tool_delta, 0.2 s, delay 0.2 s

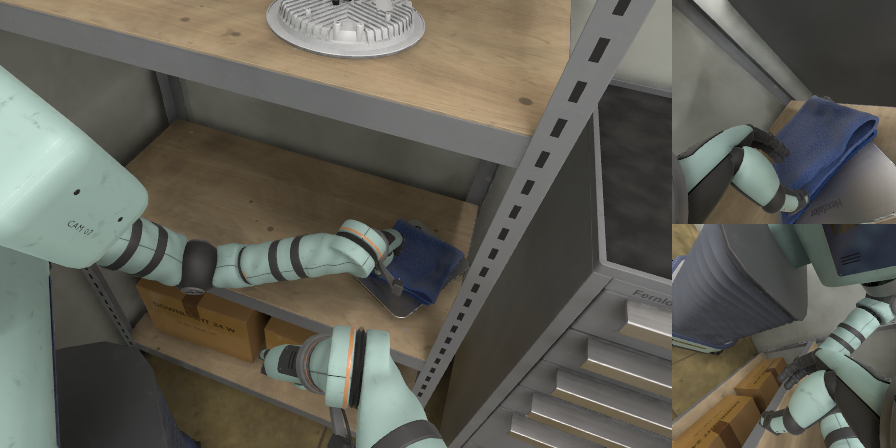R -17 598 259, 18 94 30, -95 9 30, 41, tips 12 13 104, 18 66 105, 3 66 106. L 142 687 526, 9 99 14, -54 17 -83, 46, tips 13 -10 104, 18 -68 105, 4 -68 105. Camera 752, 5 74 67, 100 -6 0

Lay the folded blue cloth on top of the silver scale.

R500500500500500500499t500500500i500500500m501500500 L498500512499499501501t500500500i500500499m500499499
